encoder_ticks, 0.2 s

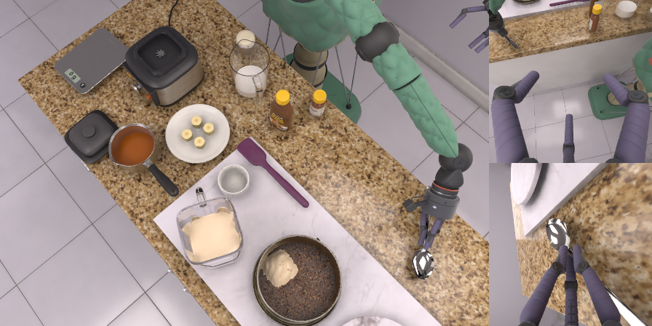R joints 12 70 26 21 97 -46 124, 810 -427 43, 43 -63 -64, -90 -22 -38, 11. L joints 3 32 15 95 38 55 76, 507 20 198, -13 -77 -62, -94 -10 32, 102. Torso joints 364. Camera 685 -893 1223, -30 21 -93, 67 74 -5
2179,2840,2339,2292,3146,1526,3457,11,2082,2412,2220,3132,2485,2670,2911,102,364

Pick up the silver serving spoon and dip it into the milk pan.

2173,2673,2405,2421,3122,1528,3485,7,2082,2411,2220,3133,2485,2670,2912,102,363
